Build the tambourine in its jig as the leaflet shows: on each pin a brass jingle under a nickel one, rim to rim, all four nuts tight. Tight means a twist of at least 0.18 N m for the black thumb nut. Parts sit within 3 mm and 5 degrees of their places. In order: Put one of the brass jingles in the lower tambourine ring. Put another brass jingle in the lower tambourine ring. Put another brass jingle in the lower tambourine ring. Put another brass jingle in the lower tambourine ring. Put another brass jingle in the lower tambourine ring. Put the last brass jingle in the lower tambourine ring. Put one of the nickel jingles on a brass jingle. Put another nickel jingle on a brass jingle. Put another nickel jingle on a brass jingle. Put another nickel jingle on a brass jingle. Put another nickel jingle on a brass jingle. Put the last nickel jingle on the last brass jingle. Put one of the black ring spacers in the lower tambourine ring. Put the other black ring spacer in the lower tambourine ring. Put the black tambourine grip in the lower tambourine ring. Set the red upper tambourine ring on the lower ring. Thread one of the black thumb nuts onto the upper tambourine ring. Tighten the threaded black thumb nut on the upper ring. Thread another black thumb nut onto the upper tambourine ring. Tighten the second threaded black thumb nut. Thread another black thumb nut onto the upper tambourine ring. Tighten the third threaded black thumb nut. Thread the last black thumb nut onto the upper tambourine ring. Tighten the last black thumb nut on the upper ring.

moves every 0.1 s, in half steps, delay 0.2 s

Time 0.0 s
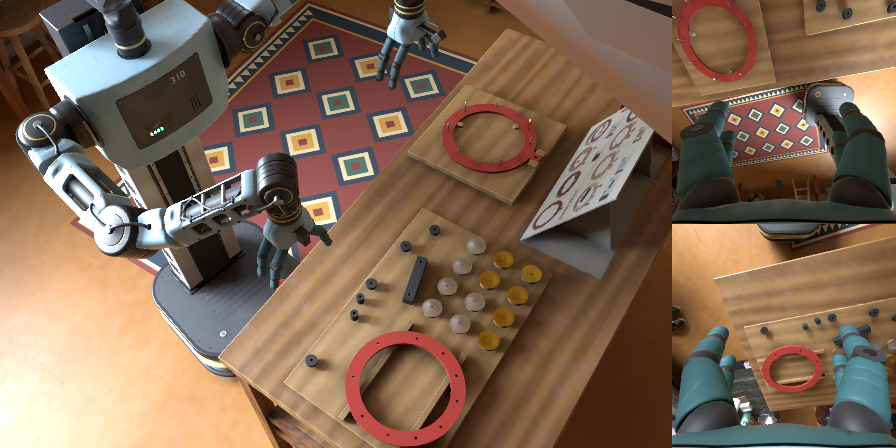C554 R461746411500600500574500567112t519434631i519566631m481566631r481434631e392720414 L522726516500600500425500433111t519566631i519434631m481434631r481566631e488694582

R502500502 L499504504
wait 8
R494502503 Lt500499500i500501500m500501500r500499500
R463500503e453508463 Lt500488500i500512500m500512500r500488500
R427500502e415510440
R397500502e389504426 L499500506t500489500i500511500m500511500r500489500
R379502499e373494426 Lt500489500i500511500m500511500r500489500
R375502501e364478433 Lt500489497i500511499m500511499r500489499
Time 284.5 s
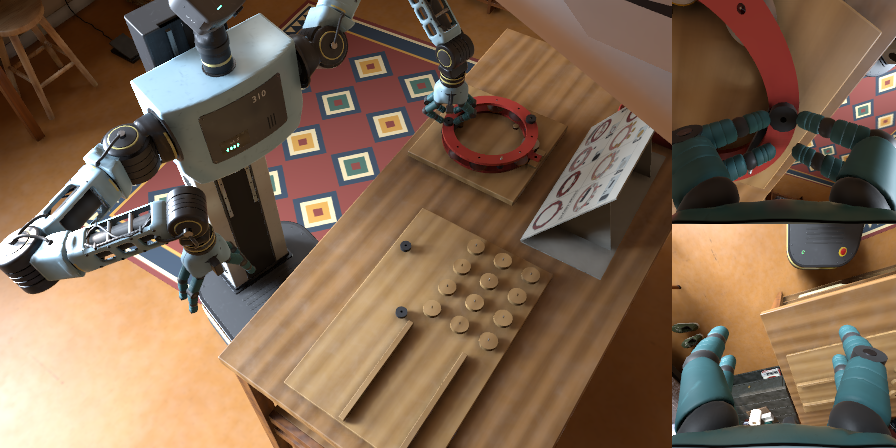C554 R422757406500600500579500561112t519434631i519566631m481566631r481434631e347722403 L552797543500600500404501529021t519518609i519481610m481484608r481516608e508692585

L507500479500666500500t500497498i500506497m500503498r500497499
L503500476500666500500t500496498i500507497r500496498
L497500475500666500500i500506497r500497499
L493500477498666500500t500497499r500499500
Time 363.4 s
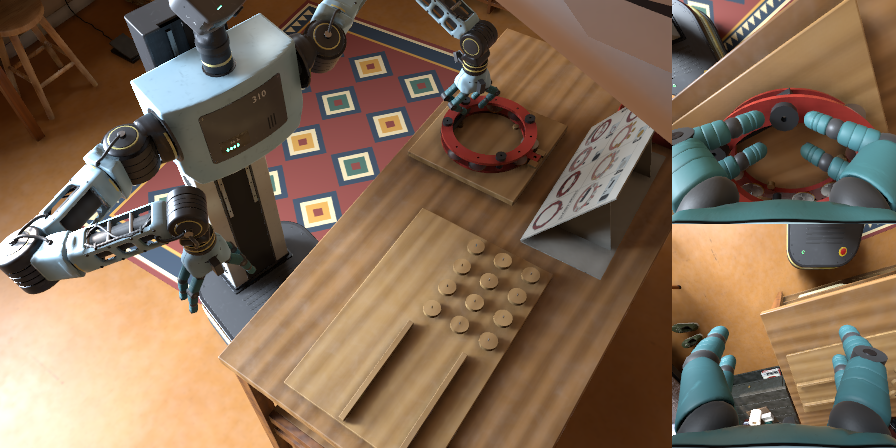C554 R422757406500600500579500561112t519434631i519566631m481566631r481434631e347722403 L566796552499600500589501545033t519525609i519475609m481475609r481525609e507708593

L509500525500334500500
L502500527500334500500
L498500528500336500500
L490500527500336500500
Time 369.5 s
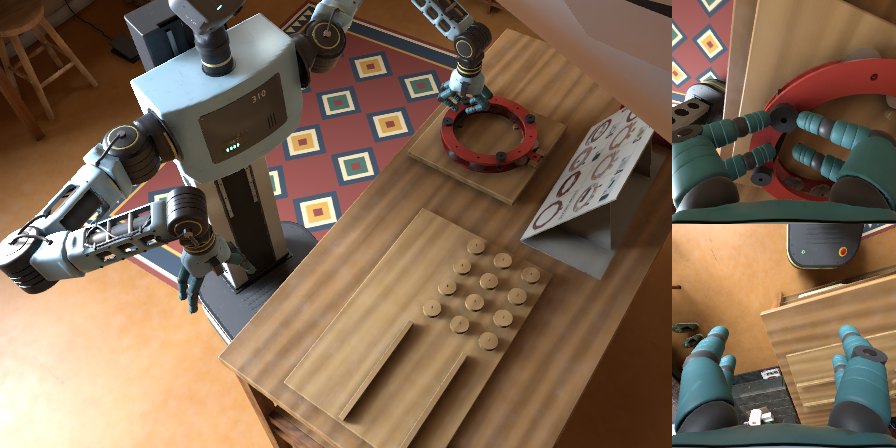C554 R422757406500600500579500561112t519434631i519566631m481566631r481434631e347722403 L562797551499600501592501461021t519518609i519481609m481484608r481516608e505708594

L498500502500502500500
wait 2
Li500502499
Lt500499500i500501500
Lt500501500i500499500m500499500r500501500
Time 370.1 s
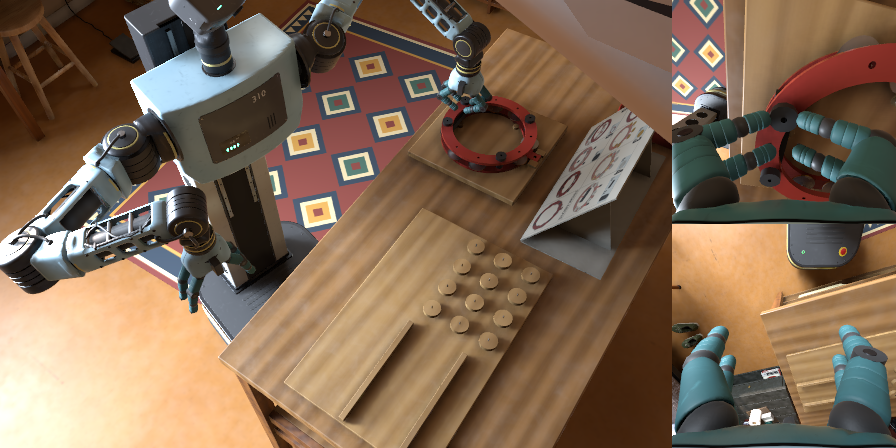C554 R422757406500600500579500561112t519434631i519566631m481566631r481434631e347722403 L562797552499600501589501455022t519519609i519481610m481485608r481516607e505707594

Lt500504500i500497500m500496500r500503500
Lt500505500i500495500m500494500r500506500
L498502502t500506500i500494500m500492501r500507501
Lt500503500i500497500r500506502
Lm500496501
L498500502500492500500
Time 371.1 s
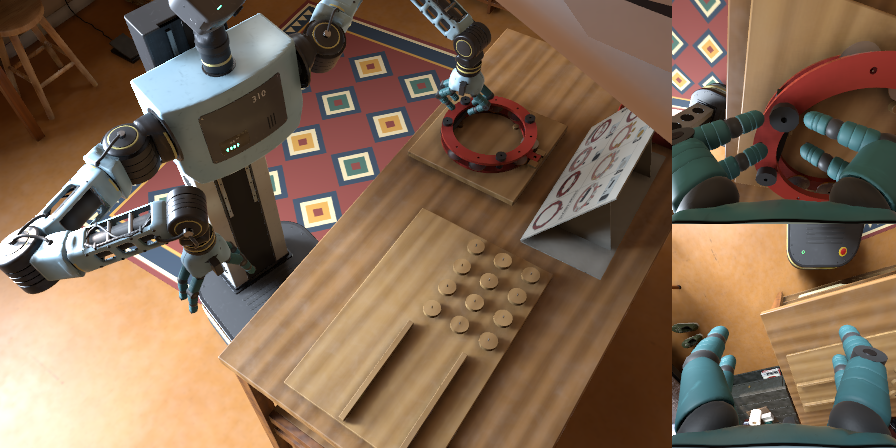C554 R422757406500600500579500561112t519434631i519566631m481566631r481434631e347722403 L562797551499600501594501466034t519525609i519475610m481476609r481524609e505707594

L523500507500338500500
L520500513500334500500
L516500518500334500500
L513500522500334498500
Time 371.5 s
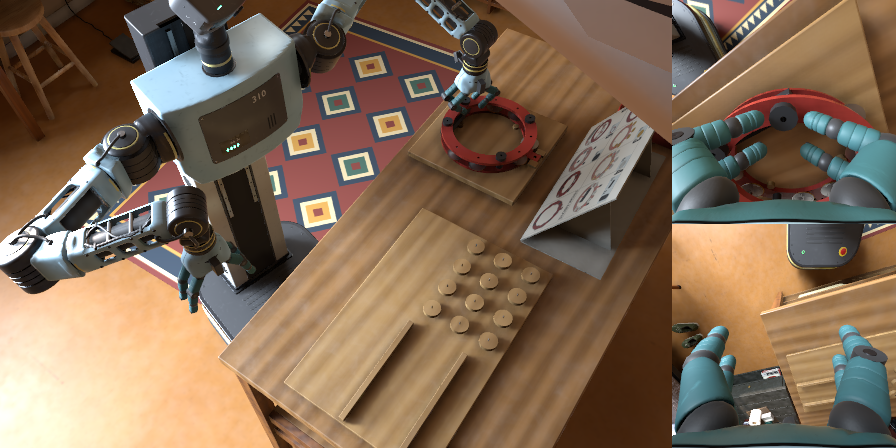C554 R422757406500600500579500561112t519434631i519566631m481566631r481434631e347722403 L566796552499600500589501545034t519525609i519475610m481475610r481524609e507708593

L509500525500334500500
L504500527500334500500e511500493
L496500528500334500500e507498495
L490502527500336500500e505498497
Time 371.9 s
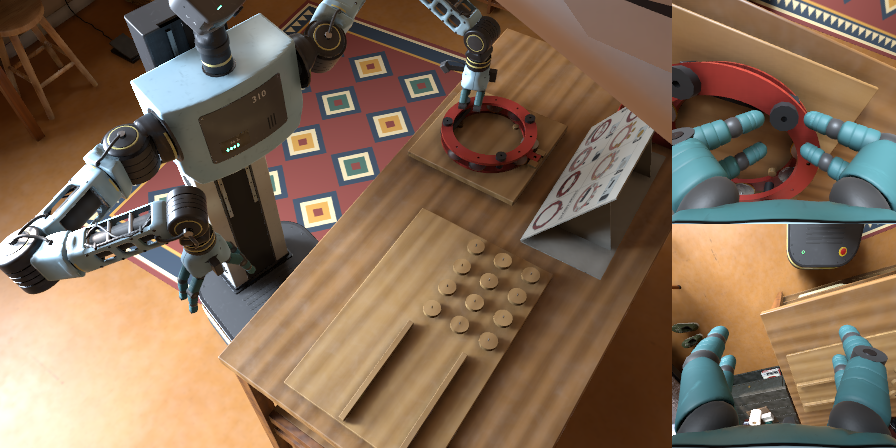C554 R422757406500600500579500561112t519434631i519566631m481566631r481434631e347722403 L568796555499600499521501598034t519525609i519475610m481475610r481524609e508707592

L485502524500336500500
L481500522500336500500
L477500517500334500500
L474500513500334500500
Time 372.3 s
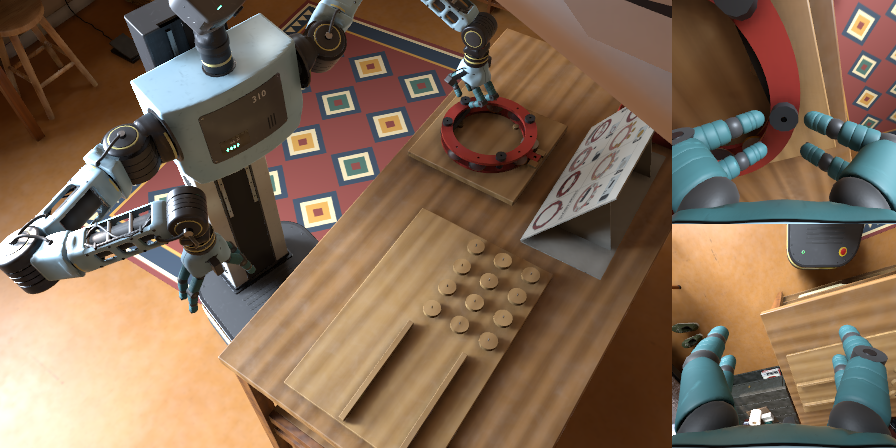C554 R422757406500600500579500561112t519434631i519566631m481566631r481434631e347722403 L567797559500600499437501578034t519525609i519475610m481475610r481524609e506705593

L473500506500334500500
L471500502500334500500
L472500496500334500500e510486489
L473500490500334500500
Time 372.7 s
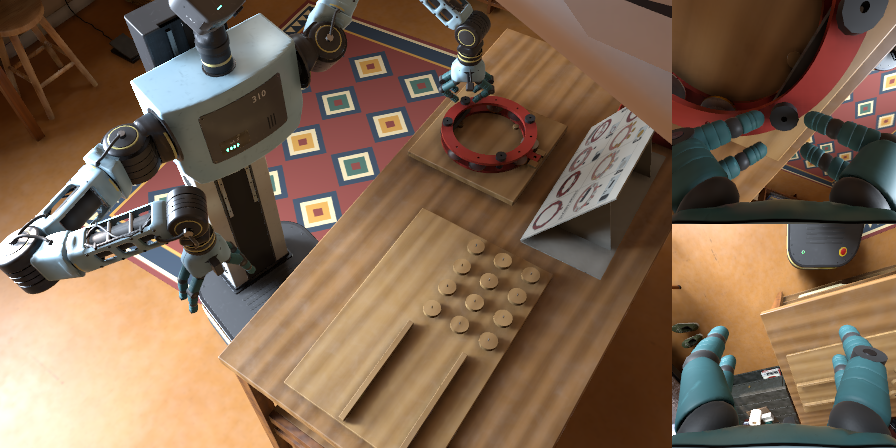C554 R422757406500600500579500561112t519434631i519566631m481566631r481434631e347722403 L564796560501600500400501499034t519525609i519475610m481475610r481524609e504701592

L478502485500334500500
L482502481500334500500
L487502478500334500500
L491502477500334500500
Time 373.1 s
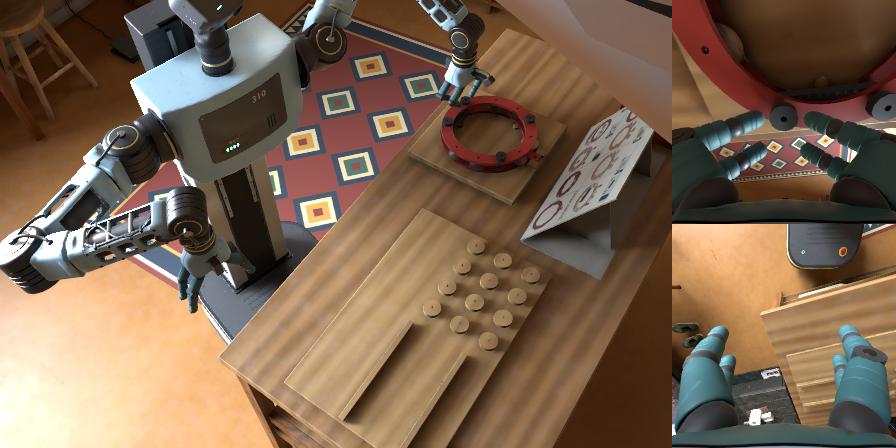C554 R422757406500600500579500561112t519434631i519566631m481566631r481434631e347722403 L560796559501600501438501422034t519525609i519475610m481475610r481524609e503697591

L497504475500334500500
L501506478500342500500
L502506484500384500500e530510484
hold
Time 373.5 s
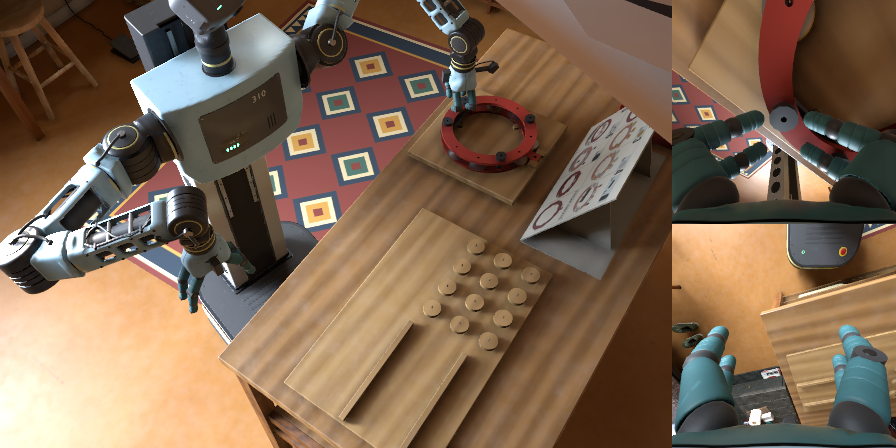C554 R422757406500600500579500561112t519434631i519566631m481566631r481434631e347722403 L559797555500600501522501403034t519525609i519475610m481475610r481524609e505695589

L498502498500472500500
hold
hold
hold
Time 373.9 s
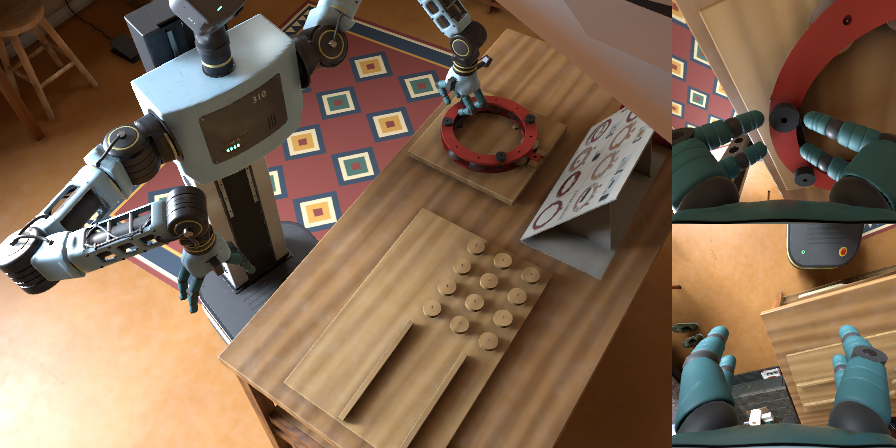C554 R422757406500600500579500561112t519434631i519566631m481566631r481434631e347722403 L560797553499600501558501419034t519525609i519475610m481475610r481524609e507695587

Lt500495500i500504499m500504499r500495500
hold
Lt500495500i500504499m500504499r500495500
Lt500498500i500503500m500503500r500498500
Lt500498499i500503499m500503499r500497499
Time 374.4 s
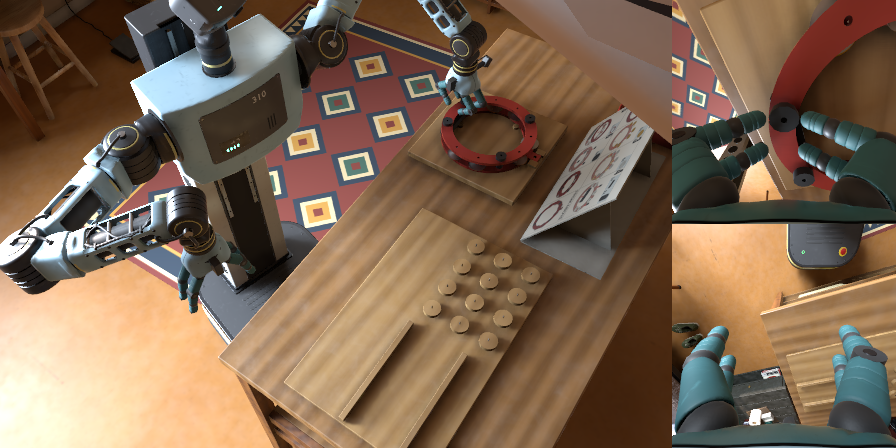C554 R422757406500600500579500561112t519434631i519566631m481566631r481434631e347722403 L560797553499600501559501419028t519521609i519477609m481478609r481521609e507695587

Lt500497498i500505497m500505497r500495497
L497500504500508498500t500496497i500506496m500506496r500494496
L495500509500550498500
L492500517500598500500t500496499i500506498m500504499r500496499
L493500523500638500500t500496499r500498500
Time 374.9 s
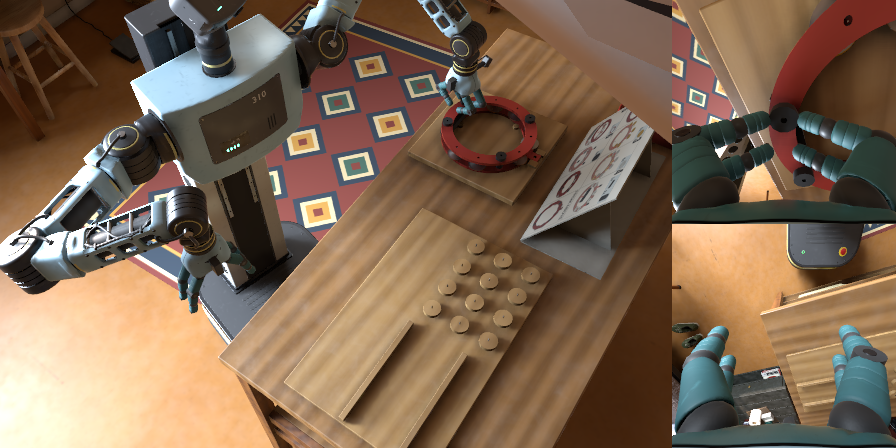C554 R422757406500600500579500561112t519434631i519566631m481566631r481434631e347722403 L560797553499600501558501419021t519519608i519481608m481483607r481516607e507695587

L496500528500656500500
L502500529500662500500
L506500527500666500500i500505498m500499501r500501501
L511500524500666500500t500498499i500503499m500497502r500502502
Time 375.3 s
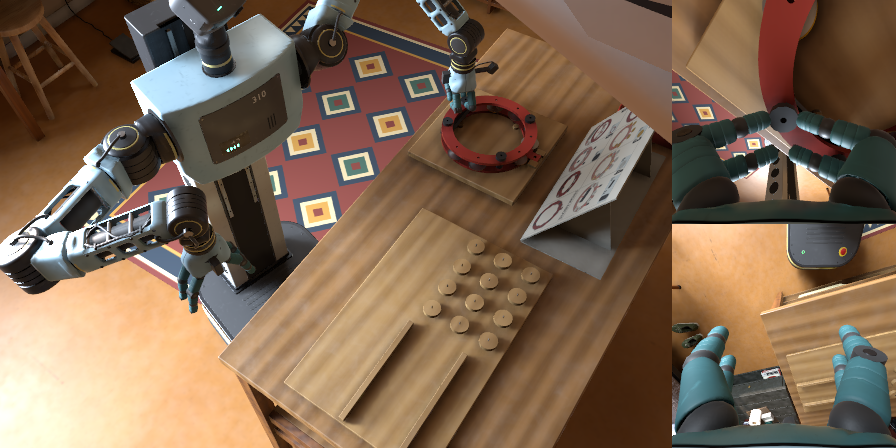C554 R422757406500600500579500561112t519434631i519566631m481566631r481434631e347722403 L559797556500600501502501400020t519518609i519481609m481487606r481512606e505695589

L515500520500666500500r500503502
L520500515500666500500t500499500i500502499m500497502r500503502
L523502509500666500500m500497501r500503501e522538505
L524502503500666500500i500502499m500498501e524540503
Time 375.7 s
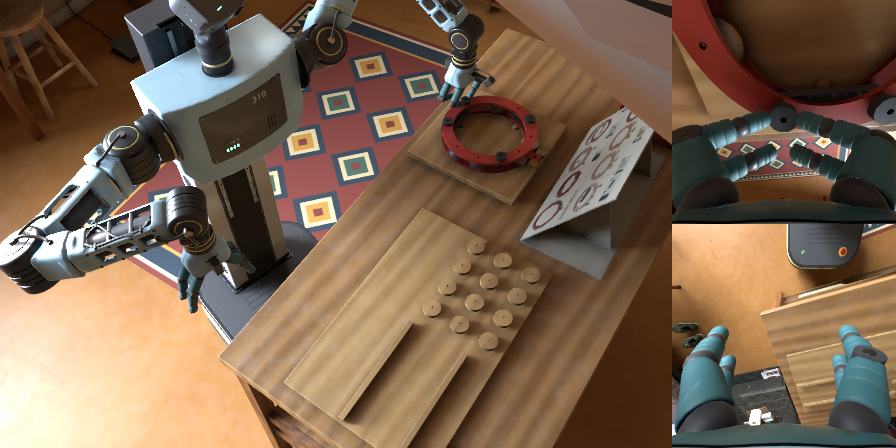C554 R422757406500600500579500561112t519434631i519566631m481566631r481434631e347722403 L561797559501600500424501435021t519518609i519481609m481485607r481514607e503698591

L522502499500666500500
L521500493500668500500t500498499i500503498m500501500r500499500
L520500487500668500500i500504498
L517500482500666500500r500498499
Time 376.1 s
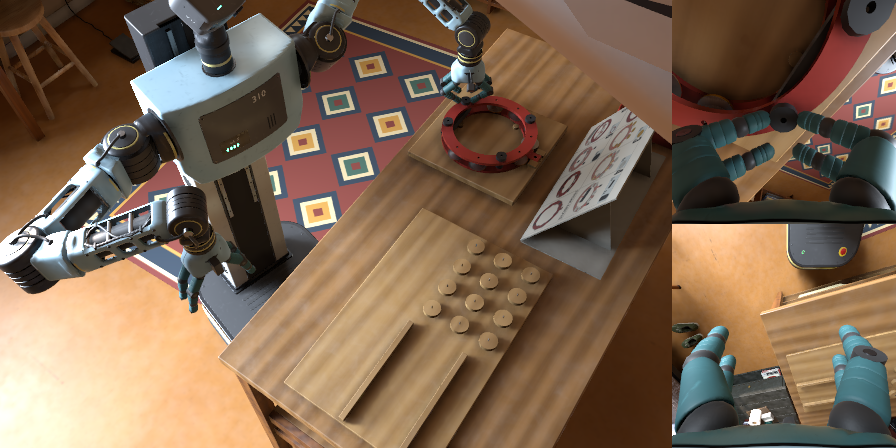C554 R422757406500600500579500561112t519434631i519566631m481566631r481434631e347722403 L565797560501600499402501519022t519518609i519480609m481483608r481516608e504702593

L511500479500666498500
L505500476500666498500r500500499
L499502476500666498500i500503499r500501501
L495502475500666500500i500502499m500499500r500501501
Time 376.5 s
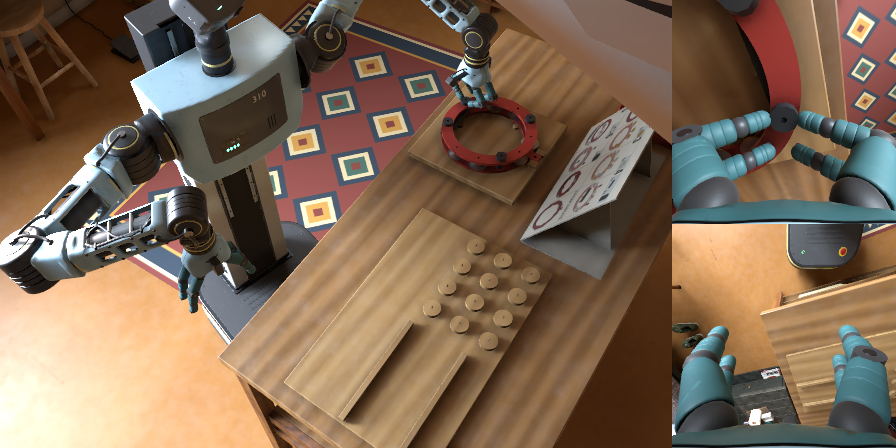C554 R422757406500600500579500561112t519434631i519566631m481566631r481434631e347722403 L568797558500600499453501588021t519518609i519481609m481484608r481515608e507705592

L489500478500666500500e521524493
L483500479500666500500
L478500483500666500500
L475500489500666500500
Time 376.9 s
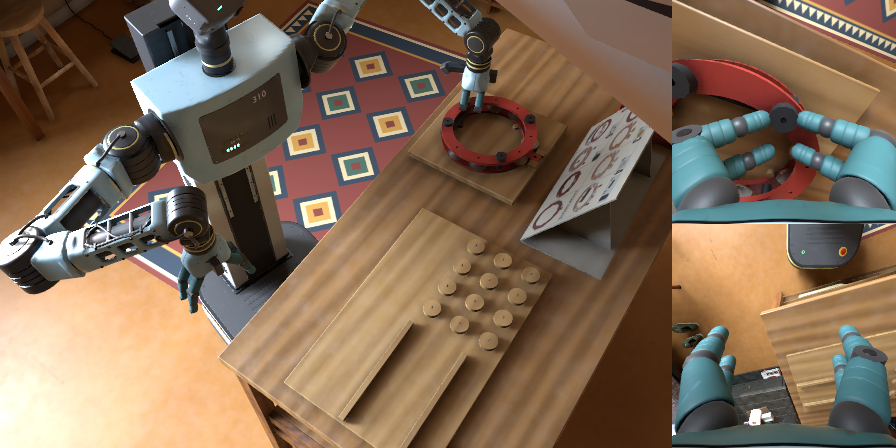C554 R422757406500600500579500561112t519434631i519566631m481566631r481434631e347722403 L568797554499600499540501592021t519518609i519481609m481483608r481516608e508707592

L473502492500666500500
L472502498500666500500m500501500
L473500504498658500500
L479500505498616500500e504510501
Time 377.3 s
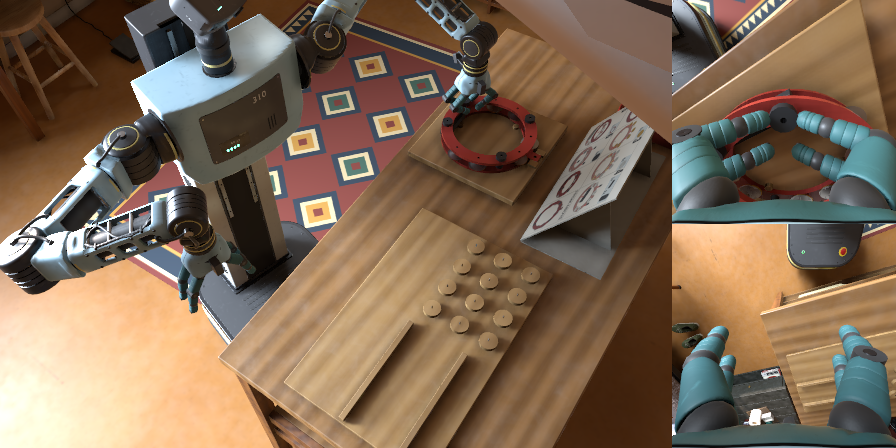C554 R422757406500600500579500561112t519434631i519566631m481566631r481434631e347722403 L565797551499600500596501526021t519518609i519481609m481483608r481516608e507708593

L487500506500568500500
hold
Lm500499500
hold
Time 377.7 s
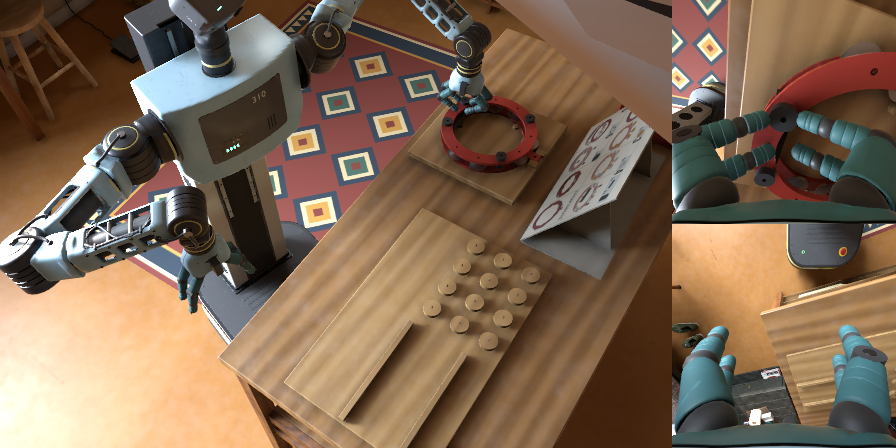C554 R422757406500600500579500561112t519434631i519566631m481566631r481434631e347722403 L562797551499600501591501458021t519518609i519480609m481484608r481516608e505708594

hold
Lt500499499i500502499
Lt500499500i500501500
Lt500501500i500499500m500499500r500501500
Lt500503500i500497500m500497500r500504500
L498502502t500505500i500495500m500495500r500506500
Lt500506500i500494501m500494501r500508501
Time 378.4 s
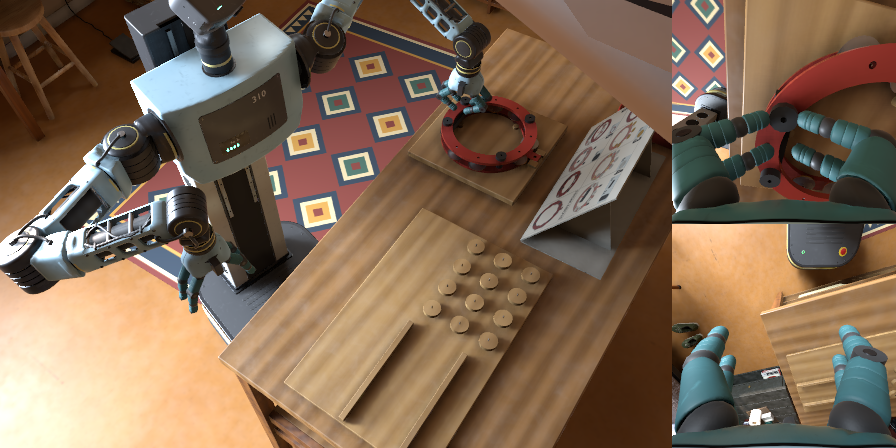C554 R422757406500600500579500561112t519434631i519566631m481566631r481434631e347722403 L562797552499600501589501455023t519519610i519480609m481482608r481516608e505708594

Lt500504500i500497500m500495501
hold
L498500500498492500500
L504498499498450500500
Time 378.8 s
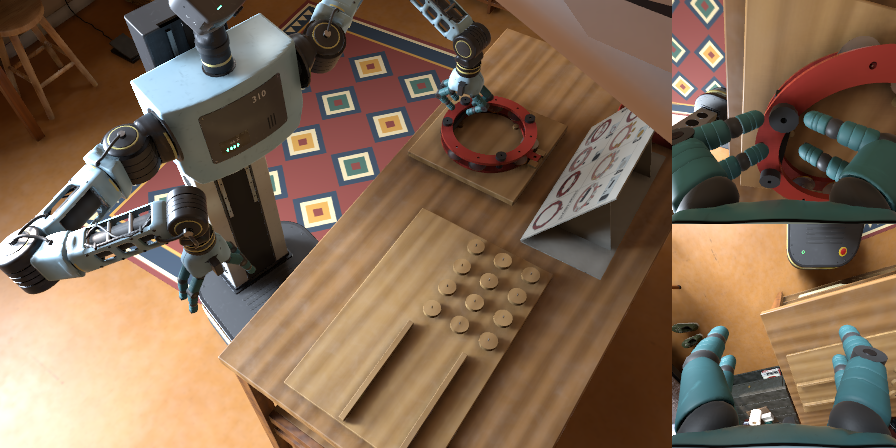C554 R422757406500600500579500561112t519434631i519566631m481566631r481434631e347722403 L562797552499600501589501455034t519525610i519475610m481477609r481524609e505708594

L512494498500402500500
L520496501500364500500
L524498503500344500500
L523500509500338500500e528510486
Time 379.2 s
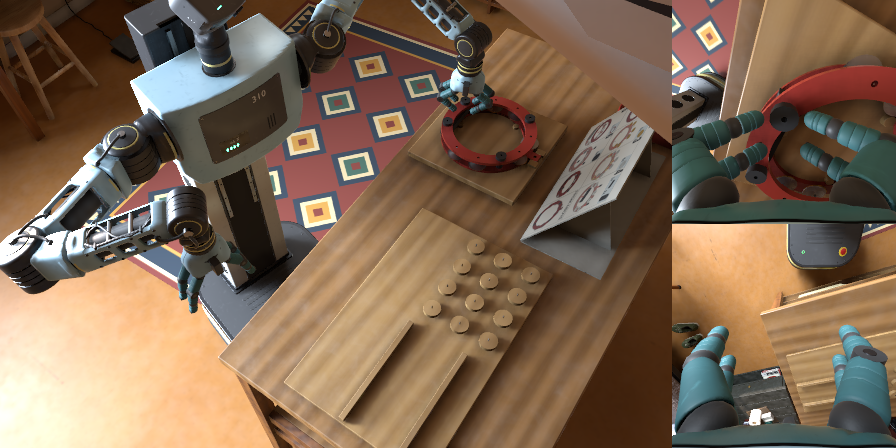C554 R422757406500600500579500561112t519434631i519566631m481566631r481434631e347722403 L563797551499600500598501482034t519525610i519475610m481476609r481525609e505708594

L520500513500336500500e526512487
L518500519500334500500e522510489
L513500522500334500500e520506489
L509500525500334500500e516502490
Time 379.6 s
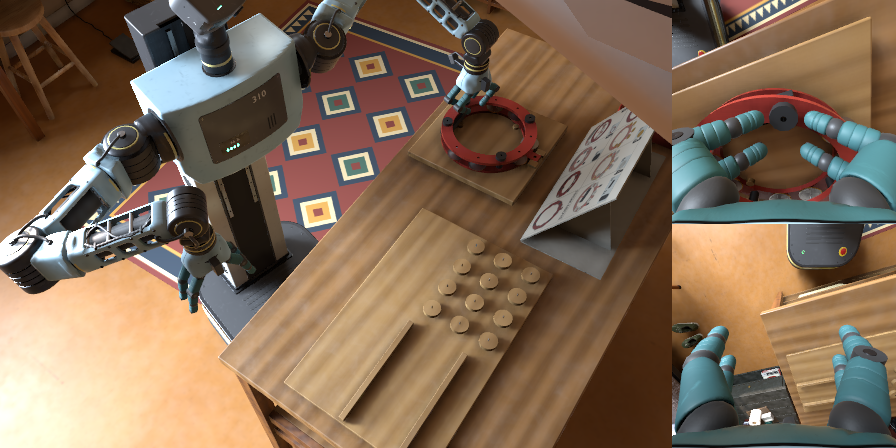C554 R422757406500600500579500561112t519434631i519566631m481566631r481434631e347722403 L567797552499600499577501564034t519525610i519475610m481476609r481525609e508708593

L502500527502334500500e513500492
L496500528502334500500
L490500527500334500500
L487502524500334498500
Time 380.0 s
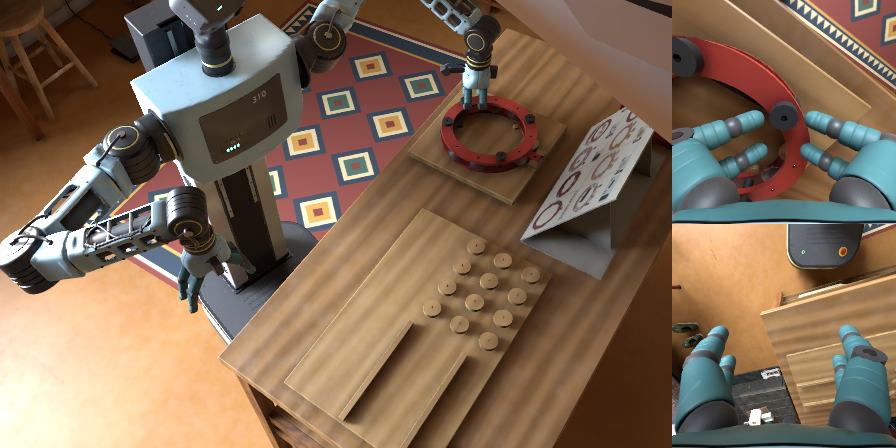C554 R422757406500600500579500561112t519434631i519566631m481566631r481434631e347722403 L568797556499600499498501600034t519525610i519475610m481476609r481525609e507707592

L481502522500336498500
L477500517500336500500
L474500513500334500500
L473500506500334500500
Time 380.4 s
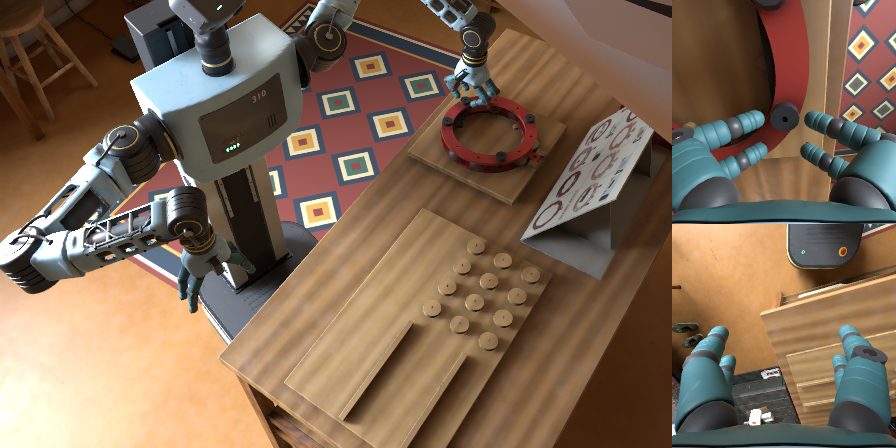C554 R422757406500600500579500561112t519434631i519566631m481566631r481434631e347722403 L567797559501600499421501562034t519525610i519475610m481476609r481525609e506704593

L471500502500334500500e505486491
L472500496500334500500e507488491
L473500490500334500500
L476500485500334500500
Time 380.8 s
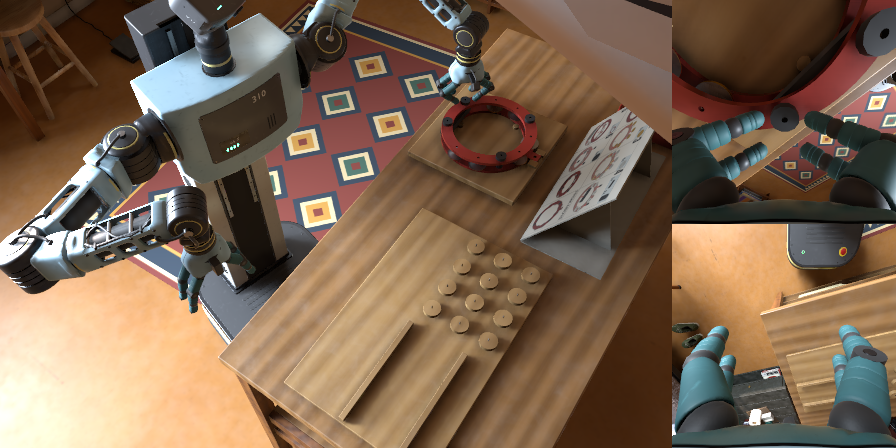C554 R422757406500600500579500561112t519434631i519566631m481566631r481434631e347722403 L563797560501600500403501477034t519525610i519475610m481476609r481525609e504700592

L480502481500334500500
L487502478500334500500
L493502477500334500500
L497504475500334500500
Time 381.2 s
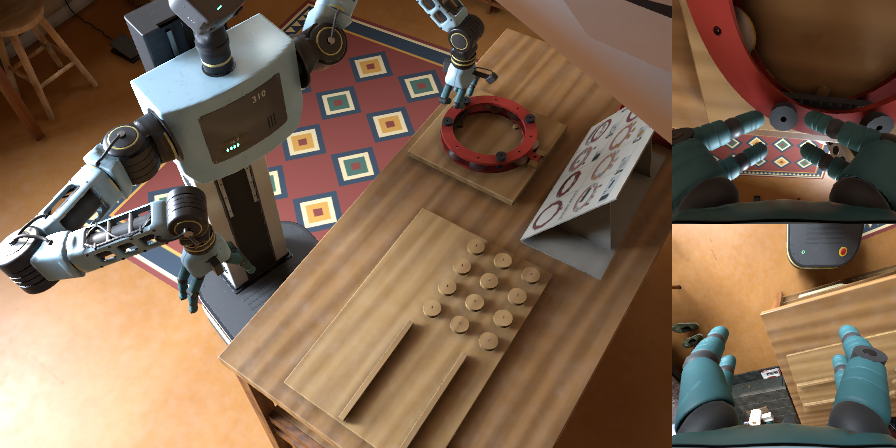C554 R422757406500600500579500561112t519434631i519566631m481566631r481434631e347722403 L560797558500600501457501410034t519525610i519475610m481476609r481525609e503697591

L501506478500344500500
L502506484500384498500
hold
hold
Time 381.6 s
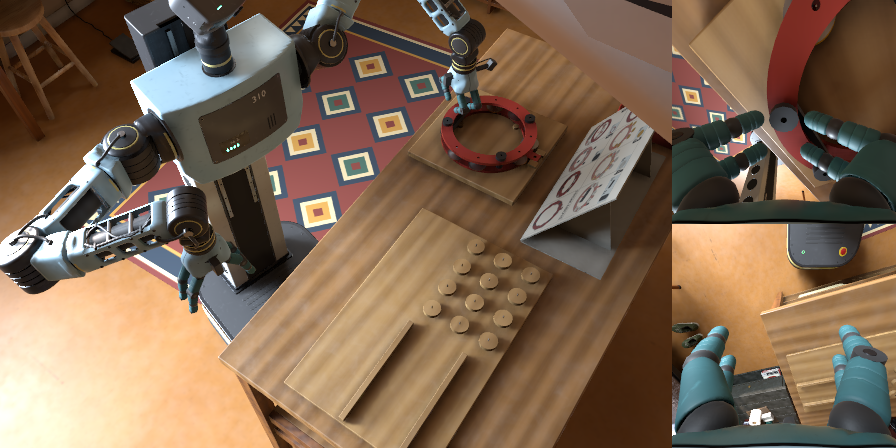C554 R422757406500600500579500561112t519434631i519566631m481566631r481434631e347722403 L560797554500600501541501409034t519525610i519475610m481476609r481525609e506694588

hold
L498500502500498500500
hold
hold
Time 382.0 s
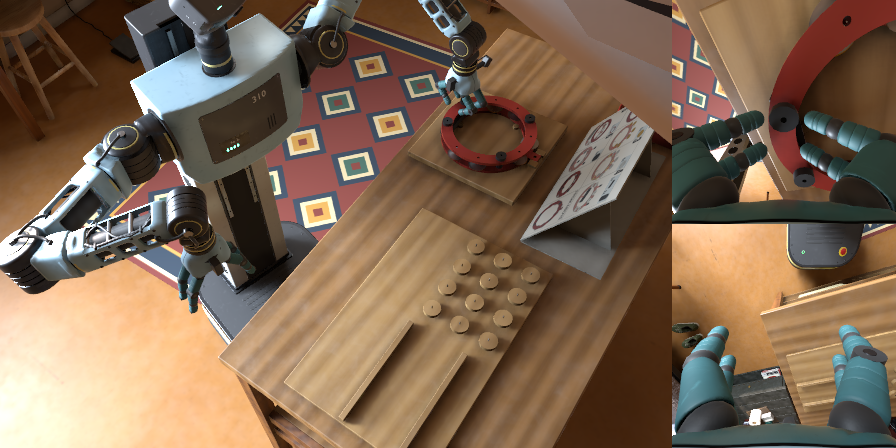C554 R422757406500600500579500561112t519434631i519566631m481566631r481434631e347722403 L560797553500600501558501419034t519525610i519475610m481476609r481525609e508694587

Lt500496500i500505500m500505500r500495500
hold
Lt500496500m500505500r500495500
Lt500499499i500501499m500501499r500499499
Lt500497498i500504498m500503498r500497498
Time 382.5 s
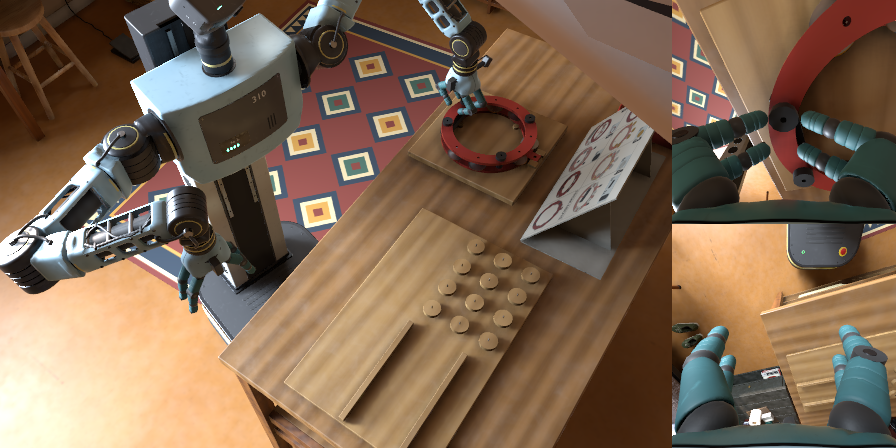C554 R422757406500600500579500561112t519434631i519566631m481566631r481434631e347722403 L560797553500600501559501419027t519522610i519479609m481479609r481521609e508694587

Lt500495497i500507496m500506497r500494497
Li500508496m500507497r500493497
Lt500496499
L498500502500508500500i500507497
L495500509500550500500t500496499m500502500r500498500e507518505
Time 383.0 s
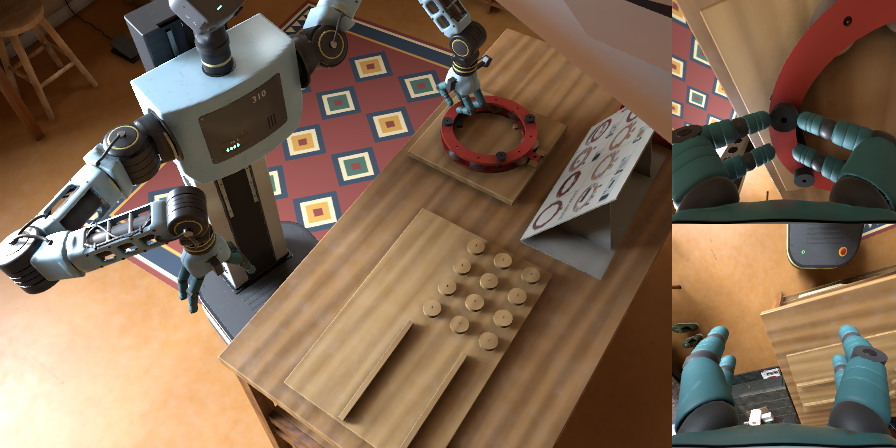C554 R422757406500600500579500561112t519434631i519566631m481566631r481434631e347722403 L560797553500600501559501419021t519519608i519481608m481485607r481515607e508694587

L492500517500598500500m500501500r500499500
L493502523500638500500t500497499i500506497m500499501r500501501
L496502528500656500500t500498499i500504498m500498501r500502501
L500502526500662500500m500497502r500503502
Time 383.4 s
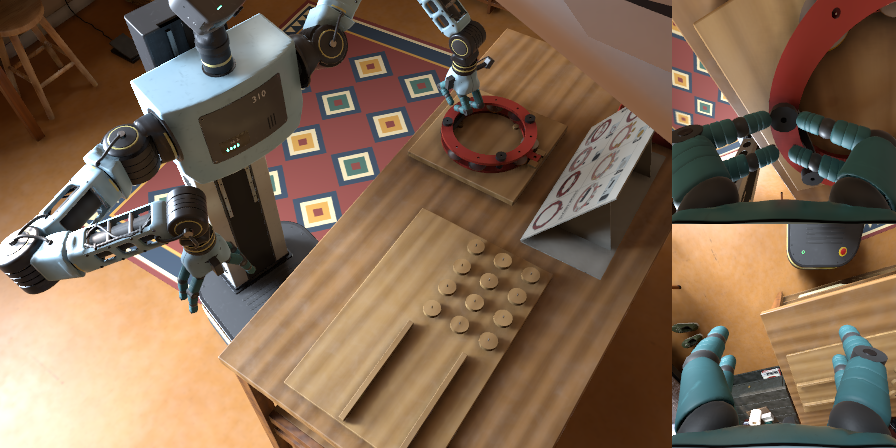C554 R422757406500600500579500561112t519434631i519566631m481566631r481434631e347722403 L560797554500600501542501409020t519518608i519481609m481488606r481512606e507695588

L507502525500666500500t500499500i500503499m500497502r500503502
L511502524500666500500i500502499
L515502520500666500500
L520502515500666500500i500503498
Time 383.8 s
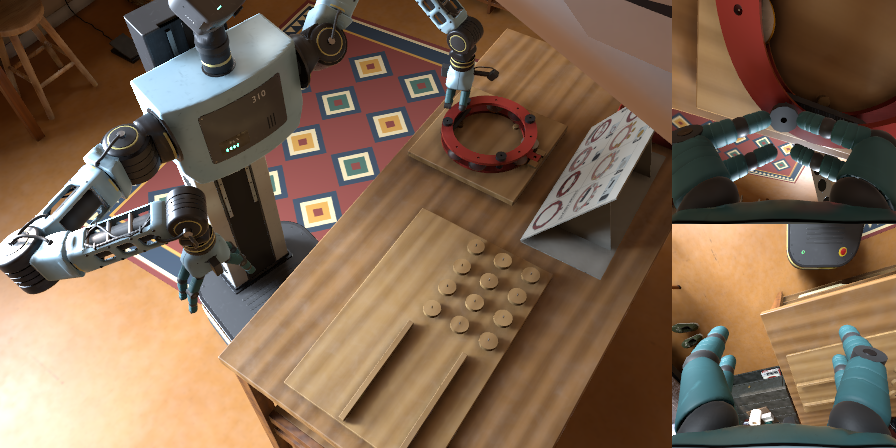C554 R422757406500600500579500561112t519434631i519566631m481566631r481434631e347722403 L560797558501600501459501409021t519518609i519481609m481485607r481515607e504696590

L523502511500666500500i500504498e520538505
L524502505500666500500t500498499
L524502499500666500500
L523502493502668500500m500501500r500499500
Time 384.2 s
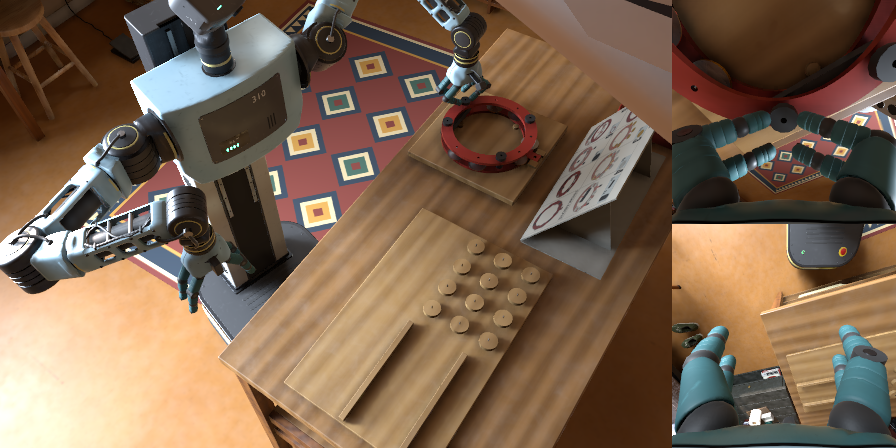C554 R422757406500600500579500561112t519434631i519566631m481566631r481434631e347722403 L563797560501600499403501474021t519519609i519481609m481484608r481516608e504700592

L520502487502668500500
L517500482500666498500
L511502479500666498500
L505500476500666500500
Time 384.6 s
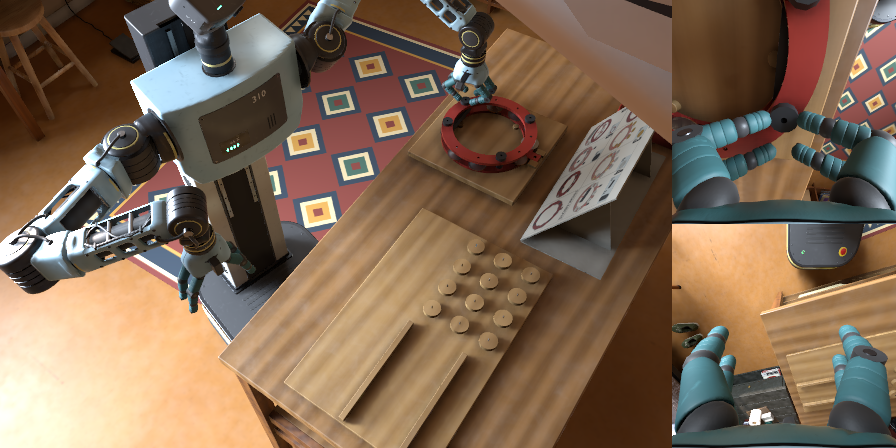C554 R422757406500600500579500561112t519434631i519566631m481566631r481434631e347722403 L567797560500600499420500560021t519518609i519481609m481485608r481515608e506704592

L501502476500666500500i500503499m500499500r500501500
L495502475500666500500t500499499e523526493
L489502476500666500500i500502499
L483502479500666500500i500503499
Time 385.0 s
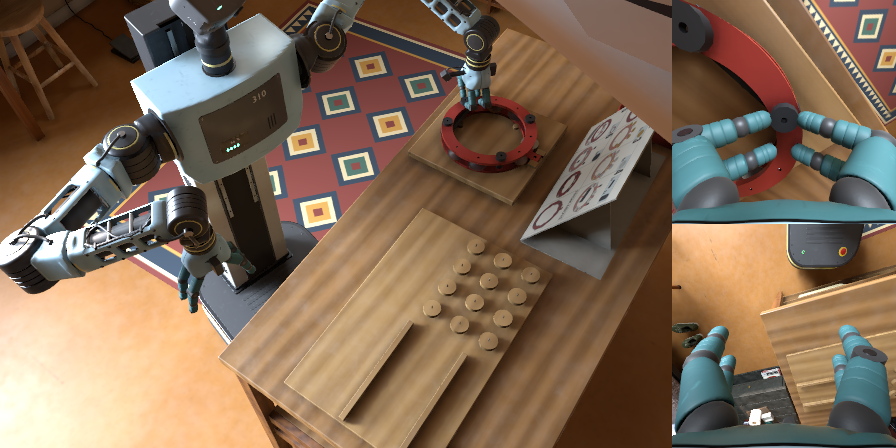C554 R422757406500600500579500561112t519434631i519566631m481566631r481434631e347722403 L568797556499600499496501600021t519519609i519481609m481485608r481515608e508706592

L480500483500666500500t500497499i500504498m500501499r500499499
L475500489498666500500i500505498m500502499r500498499
L473500492498666500500t500496498i500506497
L472502498498666500500t500497498i500505497e502506500
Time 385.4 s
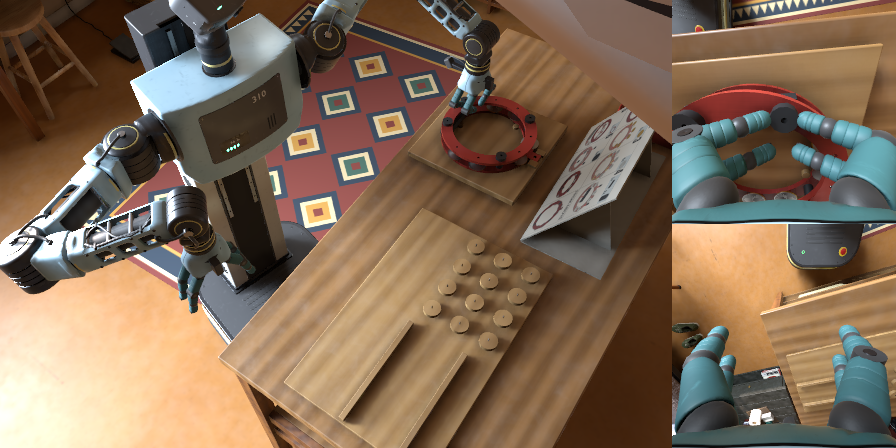C554 R422757406500600500579500561112t519434631i519566631m481566631r481434631e347722403 L567797552499600500576501565021t519519608i519481609m481484608r481516608e508708592

L473502504500658500500i500504498e499512504
L479502505500616500500t500498499m500499500r500501500e504510501
L487502504500568500500i500503498
Li500503499
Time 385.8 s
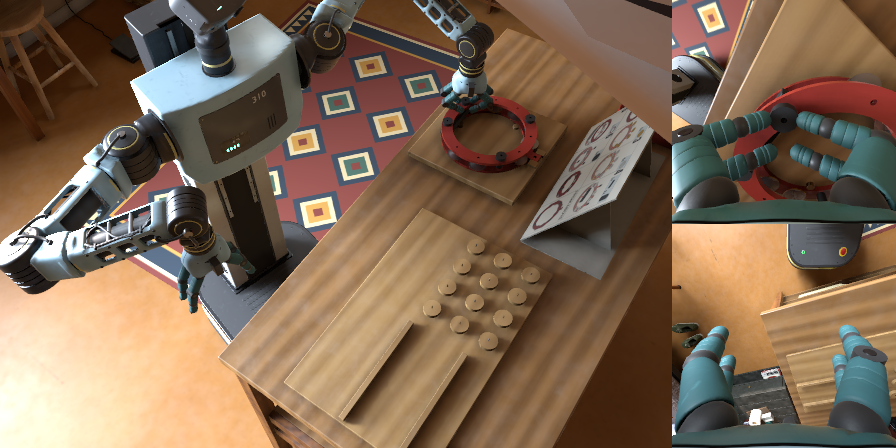C554 R422757406500600500579500561112t519434631i519566631m481566631r481434631e347722403 L563797551499600500598501483020t519518608i519481609m481486607r481514607e506708593

hold
Li500504498
Lm500501500r500499500
Li500503498
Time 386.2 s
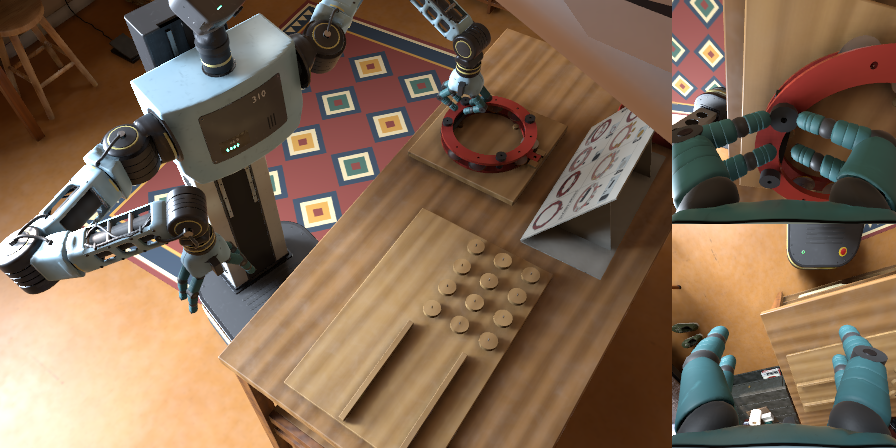C554 R422757406500600500579500561112t519434631i519566631m481566631r481434631e347722403 L562797552499600501589501455021t519518608i519481609m481485607r481515607e505708594

Lt500499500i500501500m500501500r500499500
Lt500501500i500499500m500498500r500502500
Lt500503500i500497500m500496500r500504500
Lt500505500i500495500m500494500r500506500
Lt500506501i500494500m500492501r500508501
L498500502t500504501i500496500m500493502r500507502
hold
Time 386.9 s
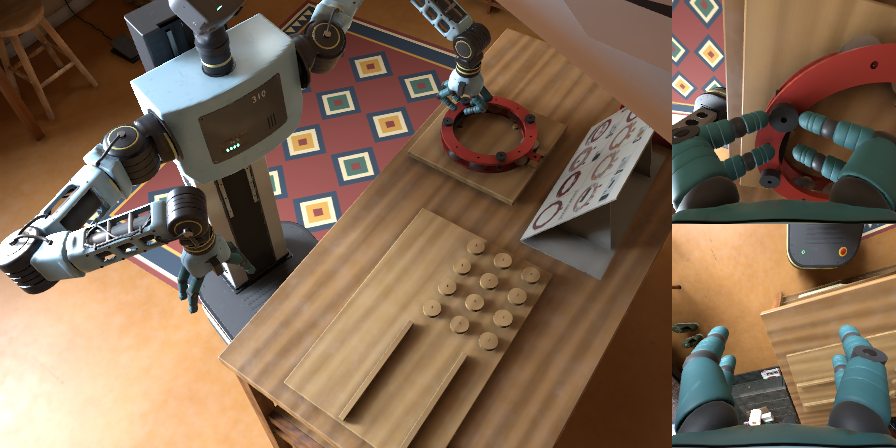C554 R422757406500600500579500561112t519434631i519566631m481566631r481434631e347722403 L562798551499600501589501455027t519521609i519478609m481483607r481518607e505708594

L498500502500492500500
L504498501500454500500
L512496500500410500500
L518496498500374500500
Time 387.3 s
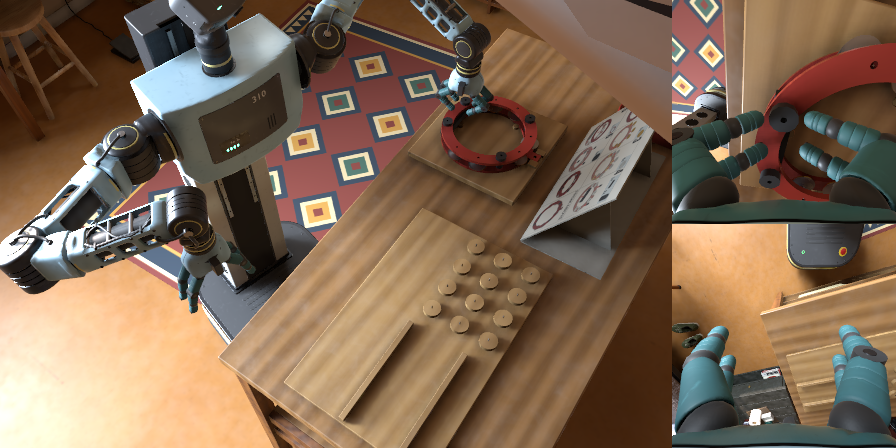C554 R422757406500600500579500561112t519434631i519566631m481566631r481434631e347722403 L562797551499600501589501455034t519525610i519475609m481476609r481524609e505708594

L522498501500356498500m500499500
L521500507500348498500
L521500511500346498500e526512487
L518500517500346500500e522510489
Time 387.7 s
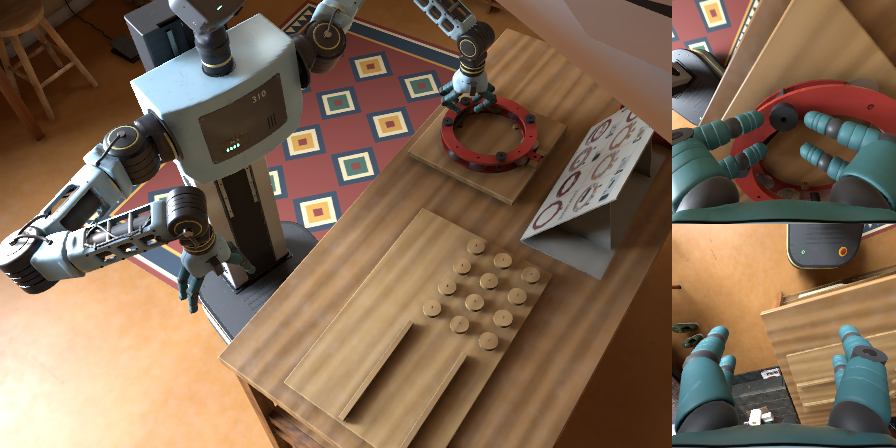C554 R422757406500600500579500561112t519434631i519566631m481566631r481434631e347722403 L564797551499600500600501509034t519525610i519475609m481476609r481524609e507708593

L514500518500346500500e519510491
L509500523500346500500e515506492
L505500525500346500500
L500500526500346500500
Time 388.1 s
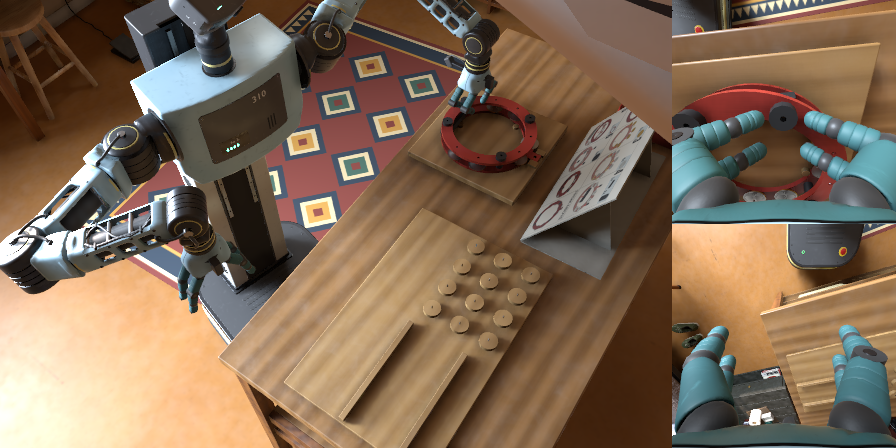C554 R422757406500600500579500561112t519434631i519566631m481566631r481434631e347722403 L568797553499600500561501580034t519525610i519475609m481475609r481524609e508708592

L496500526500348500500
L491500525500348500500
L487500522500348500500
L481500520500346500500
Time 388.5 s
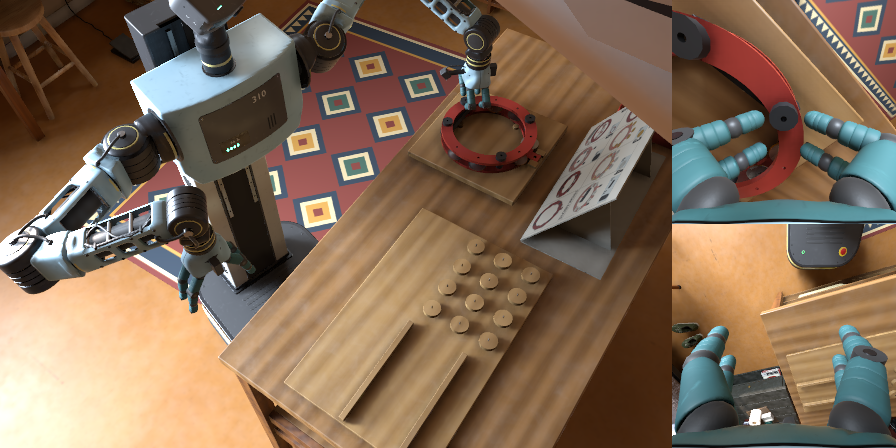C554 R422757406500600500579500561112t519434631i519566631m481566631r481434631e347722403 L568797557500600499482501598034t519525610i519475609m481475609r481524609e507706592

L478500515500346500500
L476500513500346500500e503488494
L475502509500346500500e503488494
L473502502500346500500e505488493
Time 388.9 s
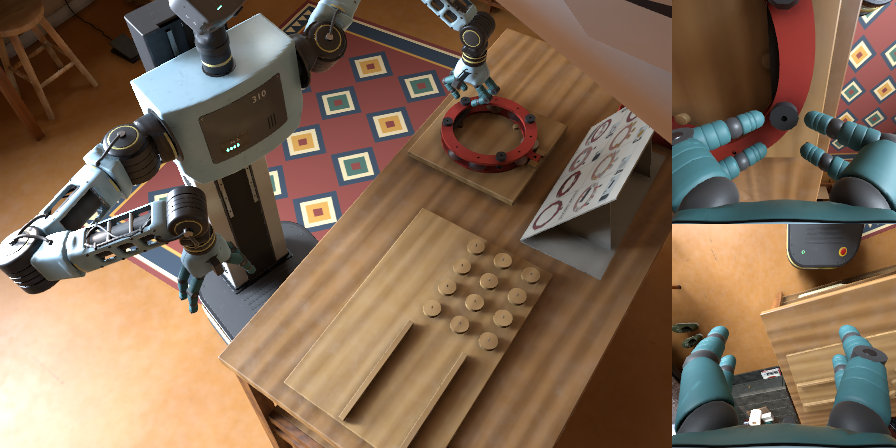C554 R422757406500600500579500561112t519434631i519566631m481566631r481434631e347722403 L566797560500600499415501553034t519525610i519475609m481475609r481524609e505703592

L474502498500346500500e510486489
L475500492500346500500e512486487
L477500489500346500500
L480500483500346500500
